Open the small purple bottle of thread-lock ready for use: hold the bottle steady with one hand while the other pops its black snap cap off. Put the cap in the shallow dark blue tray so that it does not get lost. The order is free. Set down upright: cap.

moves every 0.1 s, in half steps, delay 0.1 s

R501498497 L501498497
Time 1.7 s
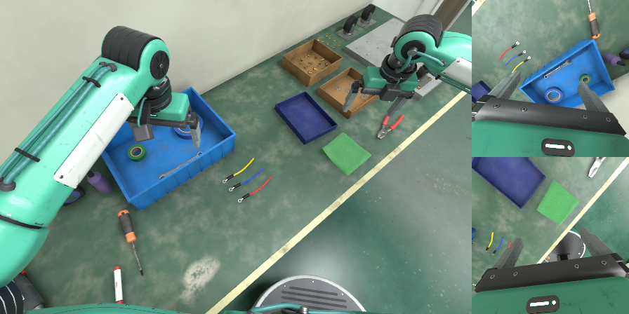C560 R588633359501600500599499487110e664590306 L462615324500600500401500513110e426575239

L491502493499506503500
L475508487497516508500
L454516478496530517500e500496485
L431524470493544525500e503482471
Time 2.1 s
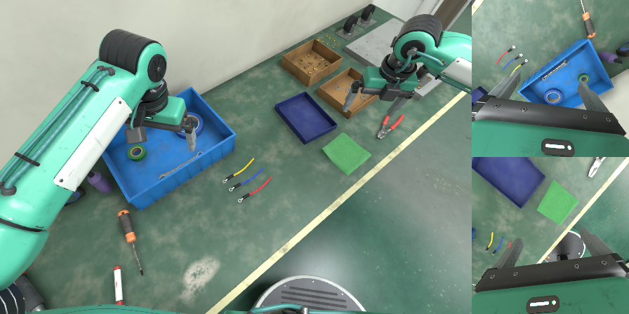C560 R588633359501600500599499487110e664590306 L458617322496600499402497522110e425576238

L418526464491552530500
R503498497 L415526466490556532500
L414528469490558534500
L414526470490560534500
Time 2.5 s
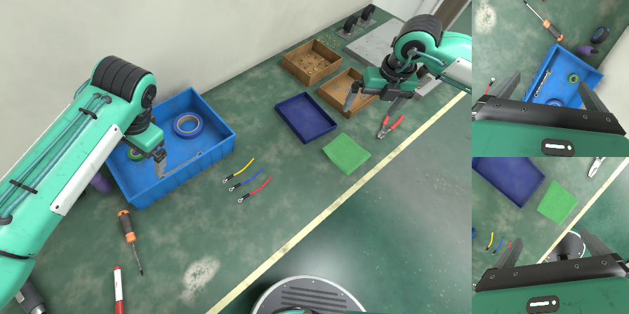C560 R588633359501600500599499487110e664590306 L440623316474597498421480557110e425574230

L416524470488560535500
L416524470488558535500
L424522473491554530500
L437518478492548527500
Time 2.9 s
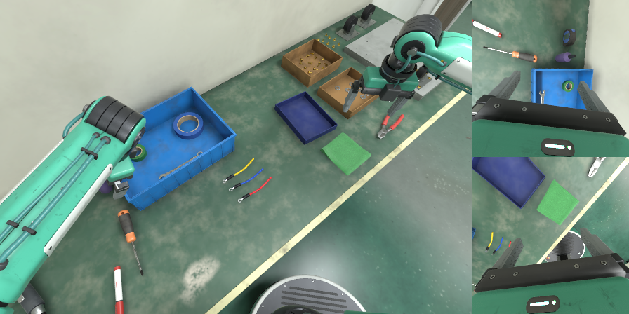C560 R588633359501600500599499487110e664590306 L422629310452588507459471586110e428568218

L456512483494536522500
L472508490495524515500
L486504493497514508500
hold
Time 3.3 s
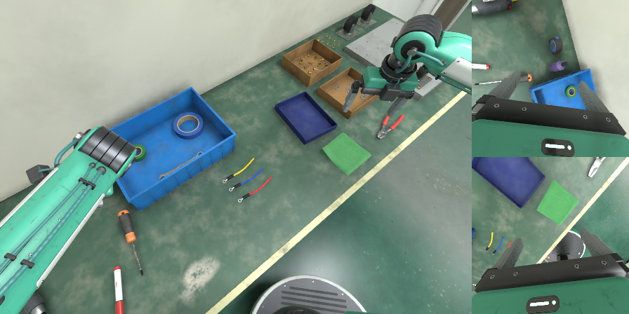C560 R588633359501600500599499487110e664590306 L413633307443581516485471594110e431563210

L501496497
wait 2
L501498497
hold
L501496497
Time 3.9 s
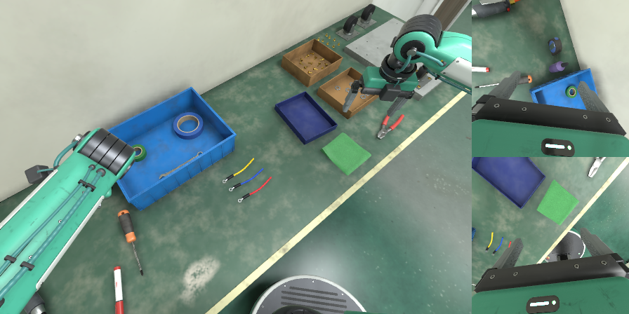C560 R588633359501600500599499487110e664590306 L412633307443581516486471595110e431563209

hold
L503496497
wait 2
L490506497502510506500
L478518498503522512487
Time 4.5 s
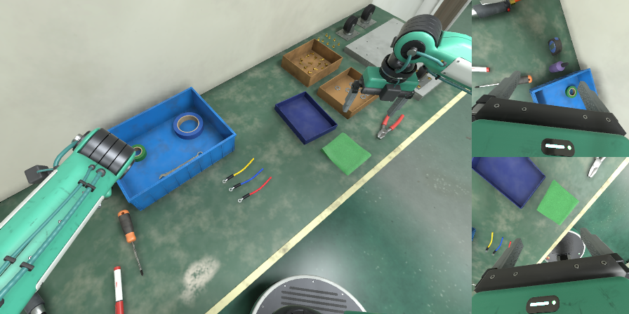C560 R588633359501600500599499487110e664590306 L413632307443581516486471595110e431563209

L466530501503536518500
L456538503506548526475
L455546506508556529500
L459548506506558530487
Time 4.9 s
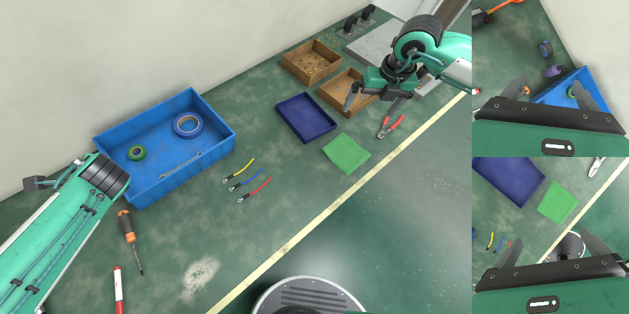C560 R588633359501600500599499487110e664590306 L405639308439572533513469594084e433562204

L464550506506560530500
L466552507506560530487e484560466
L473556509507558532500
L480556510507556532500
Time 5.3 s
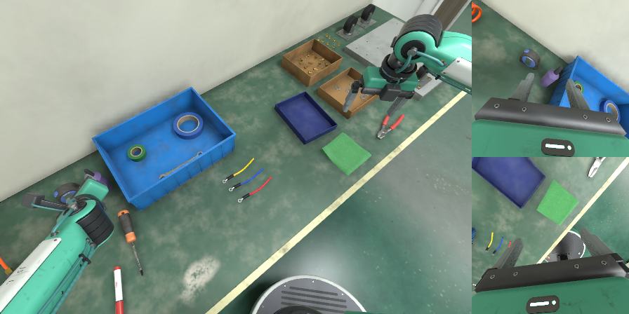C560 R588633359501600500599499487110e664590306 L397650310446557562558473577058e432569197

L489554509505552528500
L492548508504546524500
L497542508505542522500
L499540509504542520500
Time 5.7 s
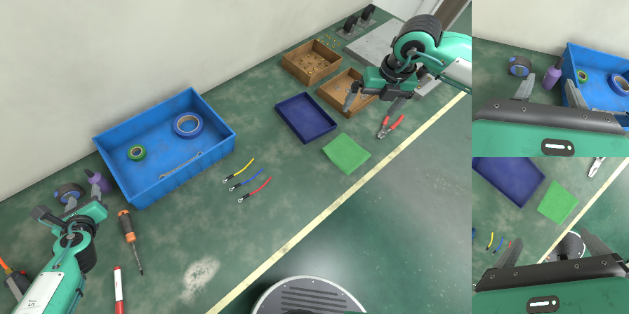C560 R588633359501600500599499487110e664590306 L393662312463544582587486547058e428591188

L500536506504538520500
L503526503502528516500
L505516502502518510500
L504504500502510504500
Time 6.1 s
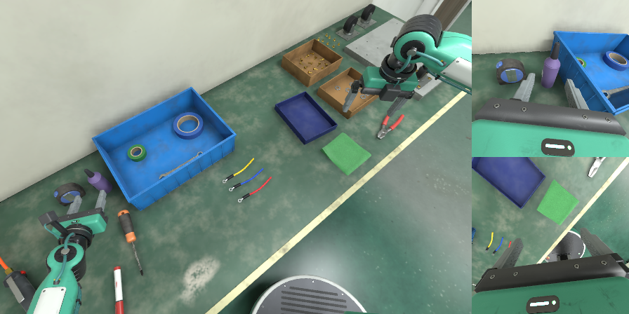C560 R588633359501600500599499487110e664590306 L393671314480538590598498522058e430615182

hold
L502496499500500500500
hold
hold
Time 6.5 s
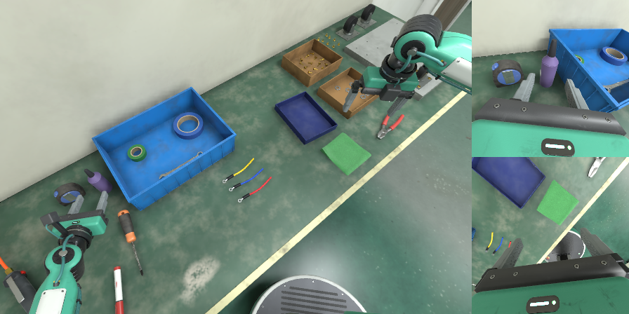C560 R588633359501600500599499487110e664590306 L393672314484537591598500518058e431619181

hold
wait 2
L503494497
hold
hold
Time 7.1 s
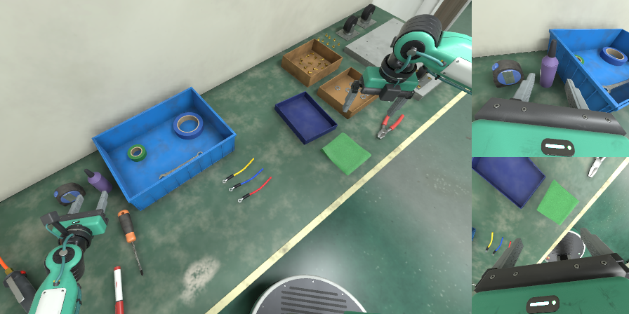C560 R588633359501600500599499487110e664590306 L393671314484537591598500518058e431618181

L502498499
hold
L500502504
L497508514
L494518528
L489528541
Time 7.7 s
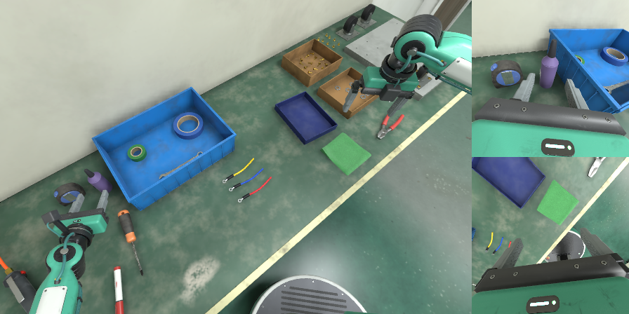C560 R588633359501600500599499487110e664590306 L393672316484537591598500518058e430619183

L490528549
L490522549
L492516544
L495510535
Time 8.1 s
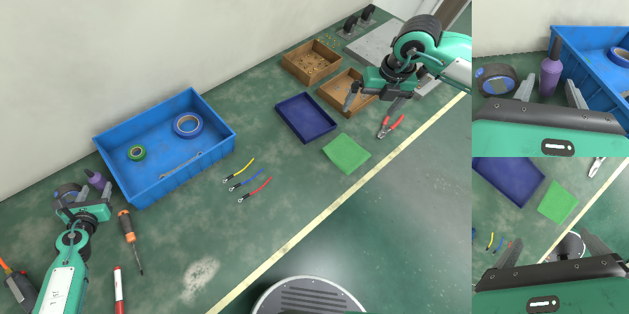C560 R588633359501600500599499487110e664590306 L390679326484537591598500518058e427625193

L497506525
L498502516
L499500509
hold
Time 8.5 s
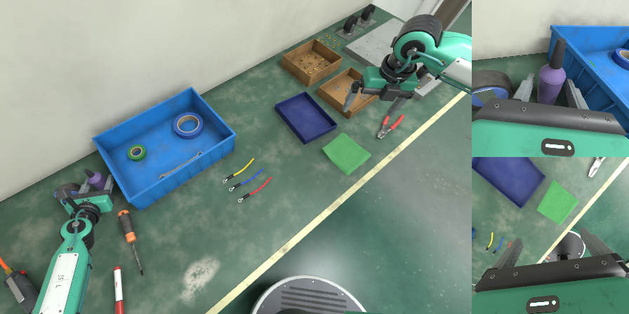C560 R588633359501600500599499487110e664590306 L389681333484537591598500518058e425627199

hold
L501496497498500501469
hold
hold
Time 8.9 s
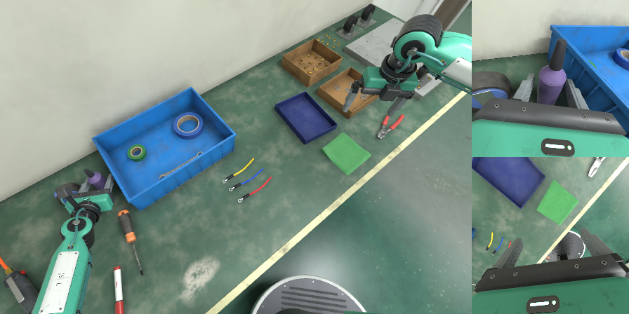C560 R588633359501600500599499487110e664590306 L389681333484538591598500518053e425626200

hold
hold
hold
R494498496503494501500 L503482492502504499500
R485500495508490503493 L504464488500508500500
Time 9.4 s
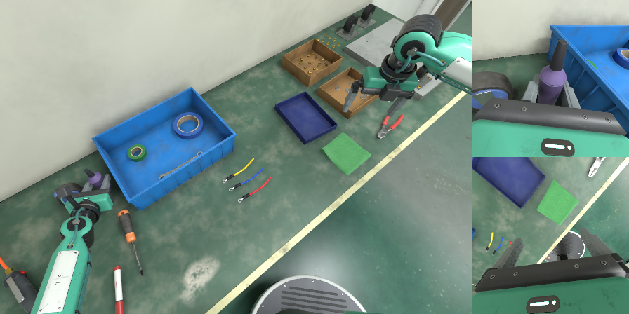C560 R588633359501600500599499487110e664590306 L389681333484538591598500517038e425626200

R475500491510486504500 L503438481500510500500
R468500490510484504492 L506416478500512500500
R461500490510482504500 L511402474501512502500
R461500490510482504493 L523400477503514501500
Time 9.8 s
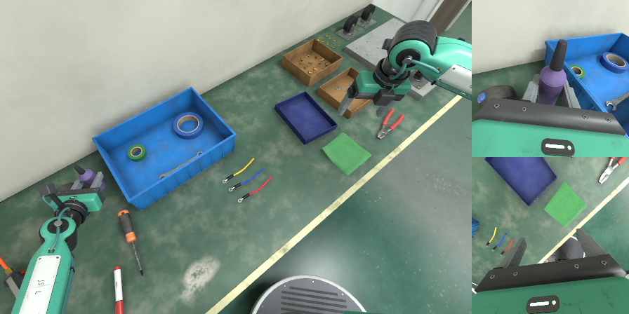C560 R581634357497600506600503498095e663591306 L390667329491538592600500510038e425618196

R461502490510482504500 L545404484502514499500
R462502492510482504492 L566420492500512500500
R464500491510482504500 L588444505500512500500
R461500490510482504493 L602466512502514499500
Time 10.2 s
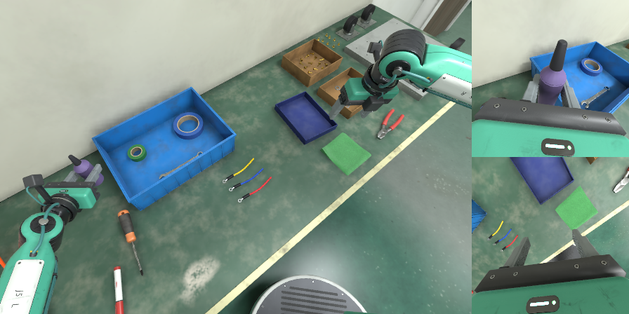C560 R573635356493599513599505513080e661591307 L401649327499538592600501500038e426605190

R461500490510484504500 L607484519502514499500
R461500490511482506493 L608494520500514500500
R461500490511482506500 L610498520500514500500
R461502490510482504493 L612496519500514500500
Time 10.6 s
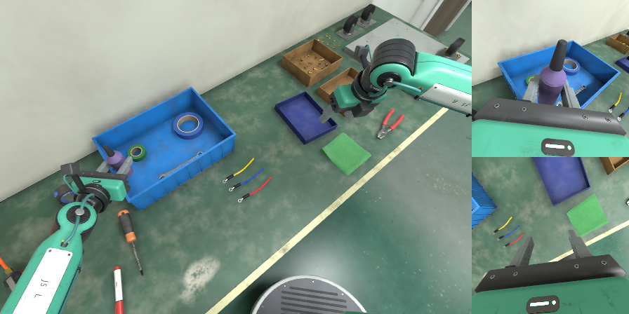C560 R564635354487597520596508526066e658592307 L423646331509538592600500490038e426597192

R461500488510482504500 L611496522502514499500
R462500487510482504493 L608498520502512499500
R461500488512482504500 L610498520500512500500
R461500490510484504492 L610498520500514500500
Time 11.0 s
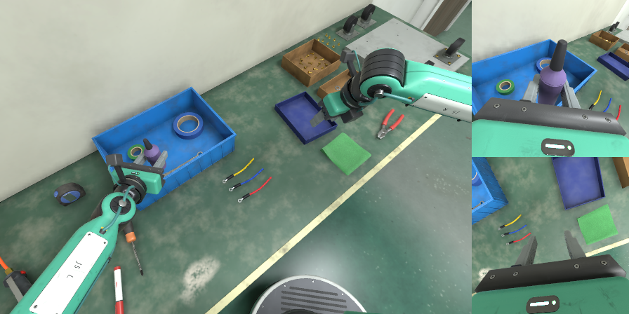C560 R555636352481595525592508539052e654593308 L447646336517537591598500481038e424590200

R461500490510484504500 L611496522500514500500
R461500488511482506500 L611496522500514500500
R461500488511482506500 L608504520500514500500
R461500490510482504500 L608508520502512499500
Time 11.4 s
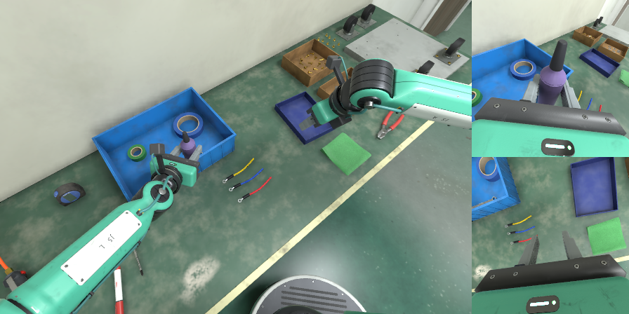C560 R546636350474592530585507551044e651594308 L470646341527538589596500471038e423582215

R461500488510482504500 L608516520502512499500
R461500488510482504500 L604524522500514500500
R461500488510482504500 L602532521500514500500
R461498490512484504500 L600540522502514499500
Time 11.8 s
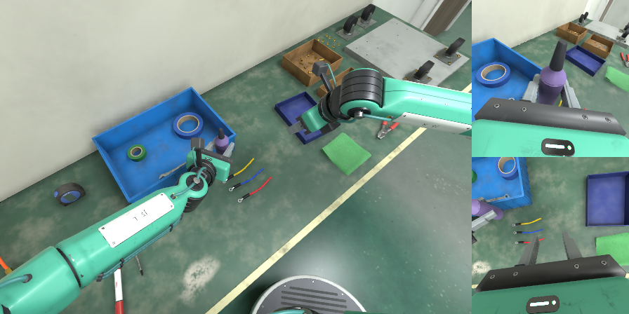C560 R538637348467589532577506563044e647595309 L492651347535538586593500462038e422585233

R461498488511482506500 L595546521502512499500
R461500488511482506500 L586550521500512500500e506668541
R468500490510482504500 L576544516500514500500
R474498489510484504500 L565534512503514501500
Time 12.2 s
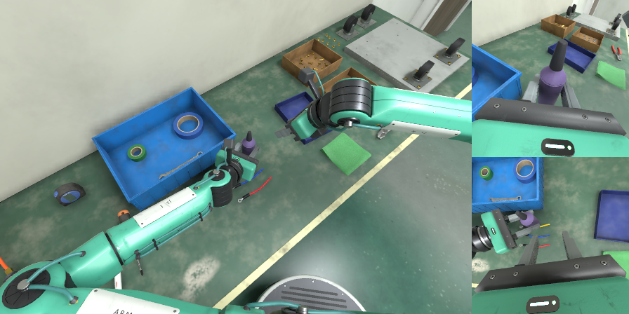C560 R529637346460585535568502573044e643597309 L512662352543538582589500454038e421614245

R484496492509486505500 L546526507501510502500
R491498493505490502500 L531516502500508500500
L515506500500504500500
R498498496
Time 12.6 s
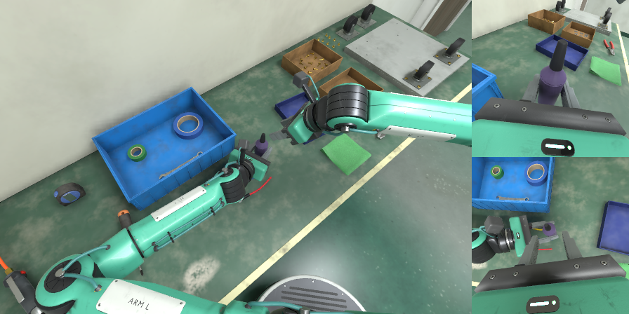C560 R525637345455582535561500579044e642598309 L521667354548538579585500448038e425629250

hold
hold
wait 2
R503496497
hold
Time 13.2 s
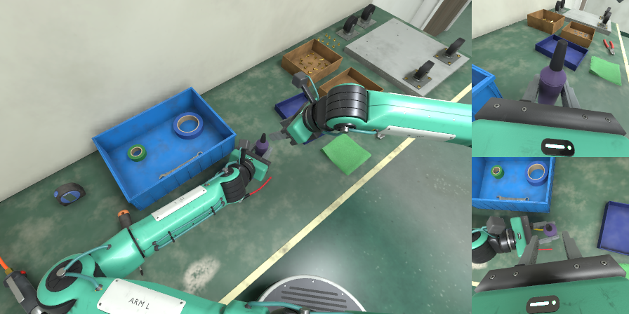C560 R525637345455582535561500579044e642598309 L521667354548538579585500448038e425630251

R503496497 L501498497
hold
hold
R496510500
R487522505
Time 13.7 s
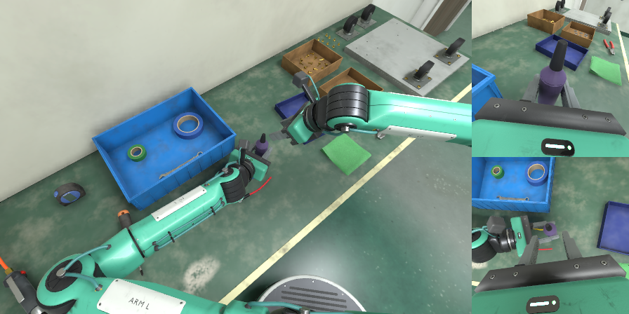C560 R525637345455582535562500579044e642598309 L521667354548538579585500448038e425630251

R482532509 L501498497
R481534512503500501500
R479536511
R479536513
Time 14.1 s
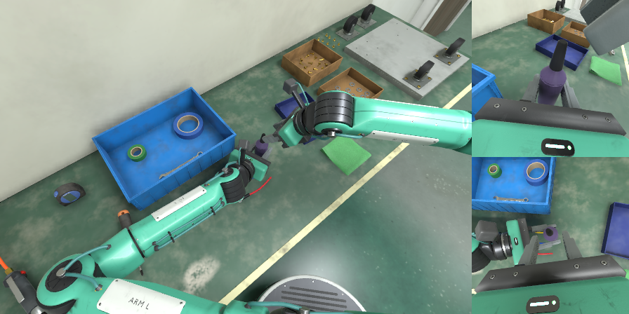C560 R521644348455582535561500579044e638602309 L520667354548538579585500448038e425630251

R483530511
R487526505500500500490
R493516503
R494508502
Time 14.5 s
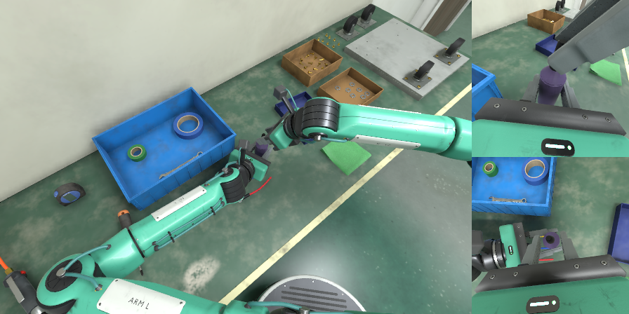C560 R517651350455582535561500579034e634606309 L520667354548538579585500448038e425630251

R498502501
hold
hold
R503498497500500500465
hold
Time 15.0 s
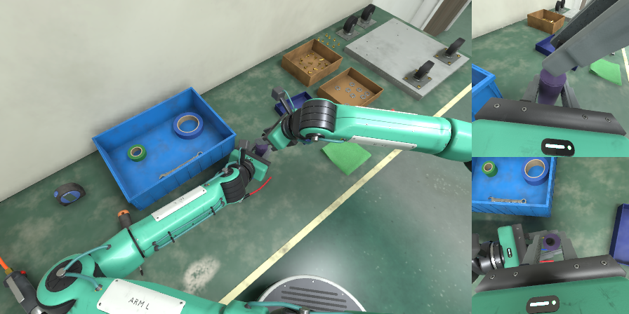C560 R516652350455582535561500579034e632606309 L521667354548538579585500448038e425630251

R501498497
hold
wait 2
R501494497
R501490497
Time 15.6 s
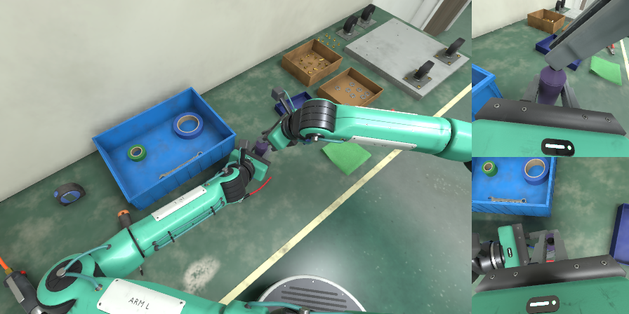C560 R516652350455582535561500579014e632606309 L521667354548538579585500448038e425630251

R501484497
R501478497
R501472497
R503466497
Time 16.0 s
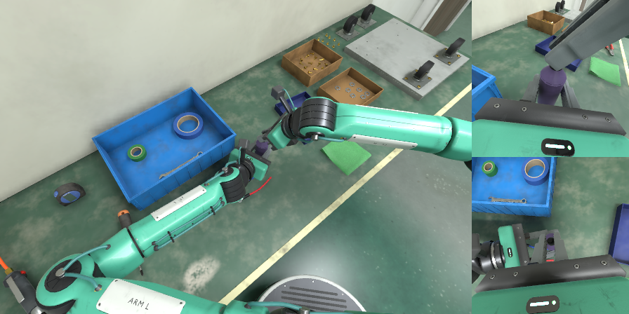C560 R516651350455582535561500579014e632606309 L521666354549537579585500448038e425629251

R504474498
R504472498
R501470497
R501466497
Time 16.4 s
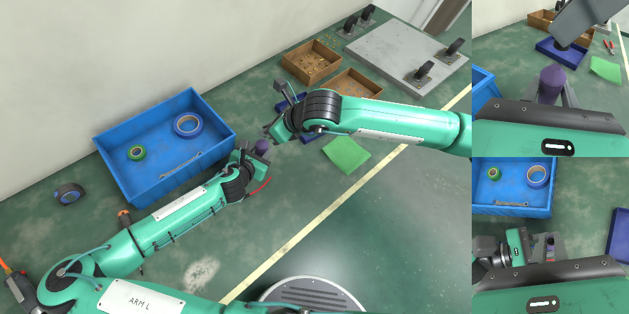C560 R516644350455582535561500579014e632602309 L521667354548538579585500448038e425630251

R500472496
R503486497
hold
hold
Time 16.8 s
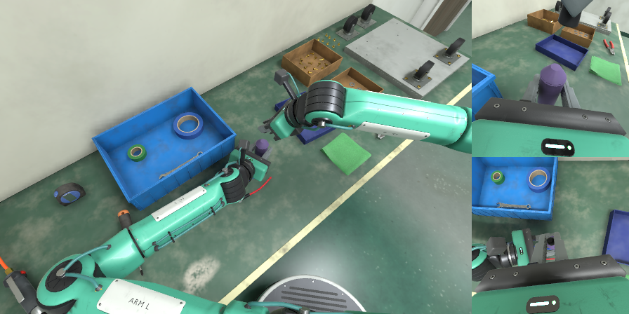C560 R516639350455582535561500579014e632600309 L521667354548538579585500448038e425630251

hold
R518498512501504502500 L486488493500498500500
R536498530501508502500 L468476490500494500500
R559496554500512500500 L444460484500488500500
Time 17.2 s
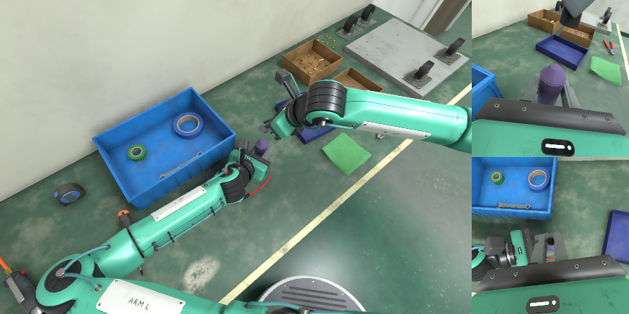C560 R517639352455582536562500578014e633600309 L519667354548538579586500448038e424628250

R575496571500514500500 L424448479500484500500
R581498577500516500500 L416442474501484502500
R582498579500516500500 L412442476501484502500
R582498579500516500500 L405448474500482500500
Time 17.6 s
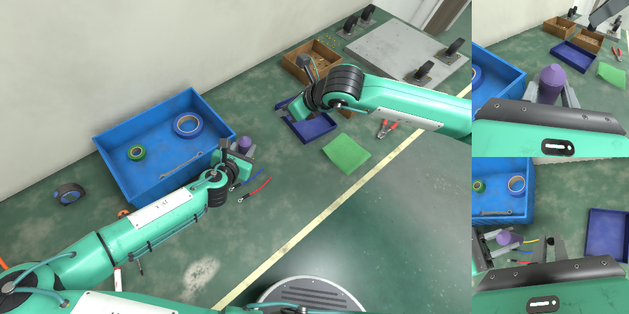C560 R531639366459582540570500572014e641600309 L504657350539538584590501457038e421602243

R581500577500516500500 L399456475499482498500
R579510576502516499500 L398468473499482498500
R578522574502516499500 L394476474500482500500
R571542568500514500500 L393484477500484500500
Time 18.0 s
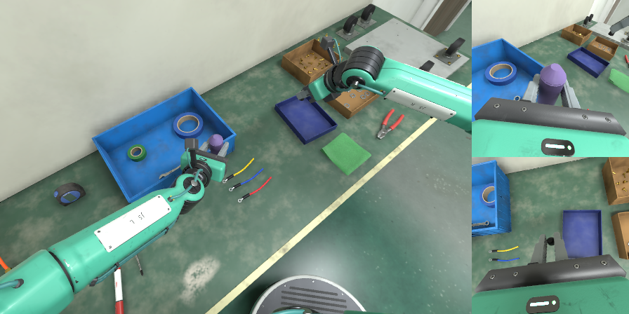C560 R549640384464582544578500563014e648601309 L483648344529538588595500469038e423580229

R564560560501514502500 L393490477500484500500
R550580549503516501500 L392494475500482500500
R540592535502516499500 L392496475501482502500
R525602520500516500500 L392498475501482502500
